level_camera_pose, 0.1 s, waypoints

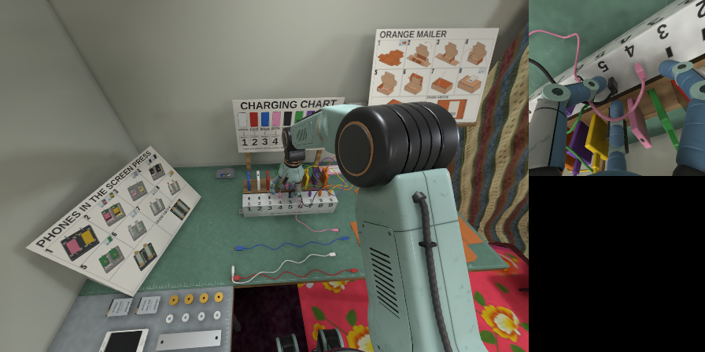R 98 577 491, 0 100 0, -54 0 84, 55, tips 0 -22 147, 53 31 147, -19 11 146. Base. Camera 695, 0 71 71, 100 0 0
R525644373500600500446500584055t500500500i500500500m500500500 B500500500

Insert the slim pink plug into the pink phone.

R524641373500600500446500584055t500499500
